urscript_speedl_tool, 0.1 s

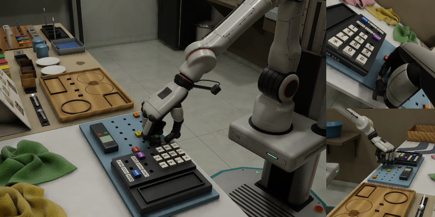R 11 635 955, 0 100 -1, -89 0 -46, 2, tips 24 49 154, 26 82 156, 9 62 105, -14 57 93, -30 56 84. Camera 655, 1 47 88, 100 -2 0

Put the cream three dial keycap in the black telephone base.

speedl(in_tool([0.000, 0.000, 0.000, 0.00, 0.00, 0.00]), a=5)
rq_move(255)
set_thumb([0.000, 0.000, 0.000])
set_index([0.000, 0.000, 0.000])
set_middle([0.000, 0.000, -0.011])
set_ring([0.000, 0.000, 0.000])
set_little([0.000, 0.000, 0.000])
